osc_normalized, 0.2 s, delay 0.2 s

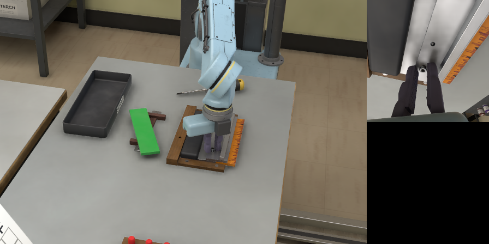R 651 109 33, 0 0 -100, -53 85 0, 14. Camera 1795 258 903, -80 -16 -57, -21 98 3

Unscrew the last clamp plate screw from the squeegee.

[0.022, -0.006, 0.000, 0.002, -0.002, -0.658, 0.60]
